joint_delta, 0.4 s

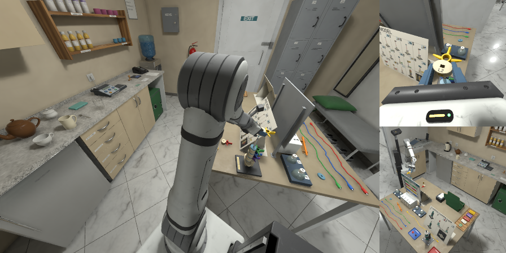R joints 83 10 124 93 -38 119, -15 -535 309, -55 -62 -56, -75 66 0, 41. Torso joints 501. Base. Head -52 39. Camera -24 83 743, 47 -61 -63, -79 -61 0

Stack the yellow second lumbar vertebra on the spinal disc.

R498539526418497606490 B500500500 E499500
